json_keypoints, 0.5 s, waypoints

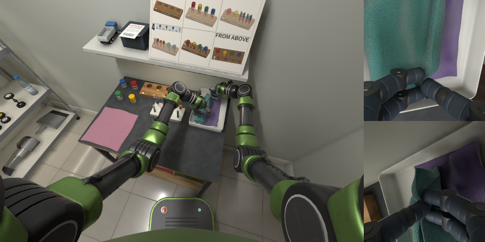R 759 -197 68, 46 30 -84, -44 -74 -51, 0, tips 0 -2 141, 12 6 145, -12 7 145. L 602 -129 70, -2 -40 -92, -26 -88 39, 0, tips 0 5 142, 12 -8 145, -12 -6 144. Base. Head 0 57. Camera 105 -1 787, 54 0 -84, 0 -100 0
{"right": {"points": [704.3, -233.0, 168.9, 763.3, -189.4, 73.4, 754.5, -204.2, 63.3], "thumb": [0.0, -2.4, 140.9], "index": [11.5, 6.0, 144.5], "middle": [-11.5, 7.0, 144.7]}, "left": {"points": [604.2, -80.6, 179.8, 599.8, -137.5, 73.8, 604.9, -119.8, 65.9], "thumb": [0.0, 4.6, 141.5], "index": [11.5, -7.8, 144.7], "middle": [-11.5, -5.6, 144.3]}, "base": [0.0, 0.0, 0.000], "head": [-0.001, 1.000]}

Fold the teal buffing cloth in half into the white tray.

{"right": {"points": [705.6, -235.8, 155.5, 755.6, -205.9, 50.1, 746.1, -222.0, 42.9], "thumb": [0.0, 12.7, 131.9], "index": [11.5, -7.4, 137.2], "middle": [-11.5, -8.2, 137.4]}, "left": {"points": [583.4, -127.3, 164.2, 586.4, -165.5, 50.1, 591.9, -146.8, 45.7], "thumb": [0.0, -11.3, 132.4], "index": [11.5, 8.1, 136.8], "middle": [-11.5, 7.3, 138.0]}, "base": [-0.1, 0.3, 0.000]}
